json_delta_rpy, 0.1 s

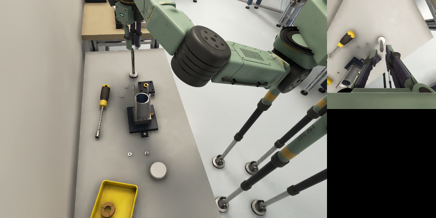R 728 -116 165, 0 -1 -100, -46 -89 1, 22. Base. Camera 575 513 584, 1 -63 -78, -99 -11 8

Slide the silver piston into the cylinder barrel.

{"arm": {"position": {"x": 0.2, "y": -0.2, "z": -2.2}}}
